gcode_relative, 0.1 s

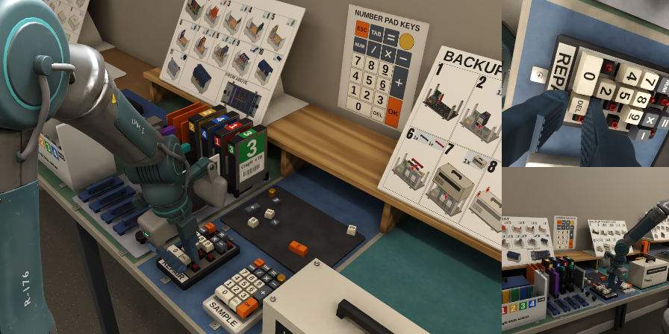R 393 239 42, 19 2 -98, 98 9 19, 18. Base. Camera 72 -344 699, 52 64 -57, 78 -63 0

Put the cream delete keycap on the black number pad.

G4 P0
